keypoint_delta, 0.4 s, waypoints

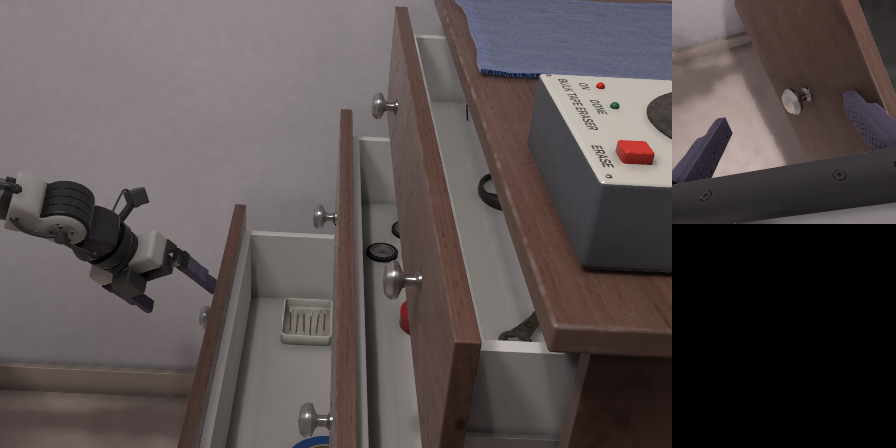R -195 714 1013, 55 77 34, 84 -49 -24, 110. Camera 1125, 3 50 87, 100 -5 0

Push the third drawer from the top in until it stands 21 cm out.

R534501500495501501503497499
